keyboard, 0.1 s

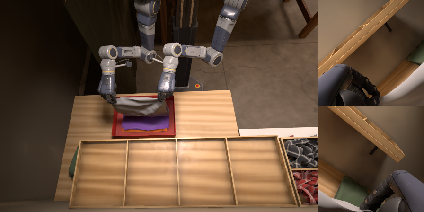R -282 822 403, -3 94 -34, -8 -34 -94, 0, tips 14 36 124, 24 47 125, 6 48 126, -10 43 56, -22 41 51. L -32 816 408, -7 94 -33, 22 34 91, 0, tips 21 -50 121, 25 -59 127, 5 -35 116, -10 -43 56, -22 -42 51. Base. Camera 1134, -5 91 41, 100 6 0

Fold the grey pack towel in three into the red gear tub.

R> f9 s9 i1 L> f9 s9 i1
